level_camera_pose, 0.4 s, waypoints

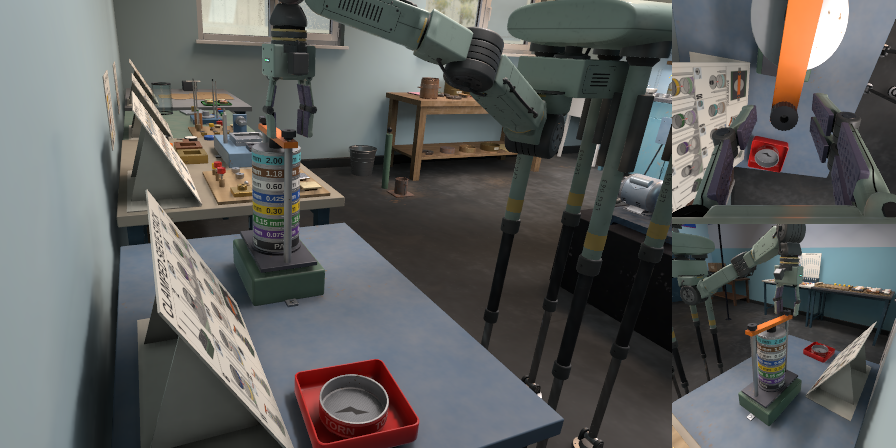R -83 157 890, 0 100 0, 85 0 53, 56. Base. Camera 525, 2 37 93, 100 -5 0
R479539473500600500585500553056 B500500500

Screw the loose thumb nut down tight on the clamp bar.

R479539473500600500523500597025
